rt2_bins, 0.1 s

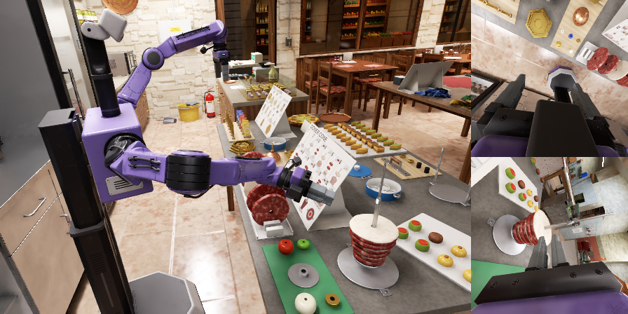R 593 -498 212, 65 -71 -28, 8 -30 95, 14. L 577 318 457, 0 0 -100, 0 -100 0, 94. Base. Camera 85 -1065 693, 33 85 -42, 92 -39 -6

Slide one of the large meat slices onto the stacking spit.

0 122 137 130 142 129 122 204 128 128 128 128 128 128 0 128 128 128
